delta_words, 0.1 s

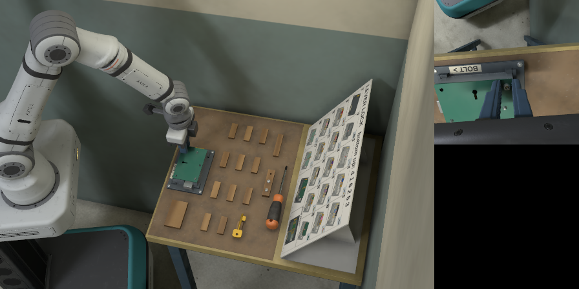R -214 1494 999, 0 100 0, 25 1 97, 14. Base. Camera 1544, -7 83 55, 100 8 0

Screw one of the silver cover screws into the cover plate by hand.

R right 0 ccw 16 B500500500
